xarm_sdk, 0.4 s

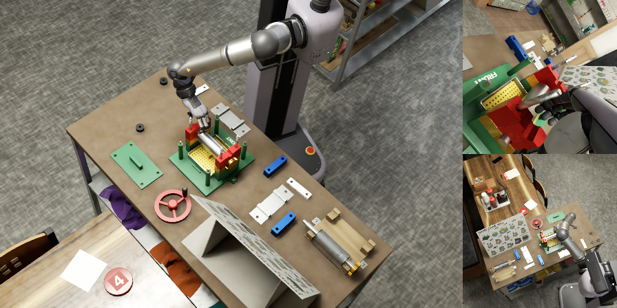R 199 -511 140, 4 -8 -100, 94 35 1, 55, tips 12 5 104, 18 73 106, 3 72 105, -11 73 102. Base. Camera 1207 -950 1646, -47 27 -84, 42 91 6
arm.set_servo_cartesian([199.4, -511.0, 140.1, 179.6, 5.2, 110.2])
arm.set_gripper_position(576)
arm.move_thumb(12.5, 5.3, 104.3)
arm.move_index(17.9, 72.6, 105.6)
arm.move_middle(3.2, 72.4, 105.2)
arm.move_ring(-10.5, 73.1, 102.4)
base.move(0.0, 0.0, 0.0)

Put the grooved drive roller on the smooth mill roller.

arm.set_servo_cartesian([210.2, -510.0, 226.3, 179.5, 4.8, 103.7])
arm.set_gripper_position(735)
arm.move_thumb(12.6, -1.6, 104.2)
arm.move_index(17.9, 80.9, 105.3)
arm.move_middle(3.2, 80.4, 104.9)
arm.move_ring(-10.5, 81.1, 102.2)
base.move(0.2, 0.1, 0.0)
